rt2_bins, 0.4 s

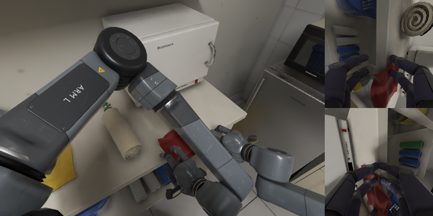R 553 -79 7, 57 58 -58, -41 -41 -81, 0, tips 22 -7 177, 22 8 176, -22 11 177, -22 -9 177. L 417 60 -16, 58 58 -58, 41 41 81, 53, tips 22 36 176, 22 -36 176, -22 -37 176, -22 36 176. Head 14 47. Camera 127 19 605, 66 17 -73, 25 -97 0

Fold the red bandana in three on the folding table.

0 128 128 128 128 128 128 255 128 128 128 128 128 128 128 128 128 128 128 128 134 137 128 128 128 128 164 128 128 128 128 128 128 128 128 128 128 128 128 128 128
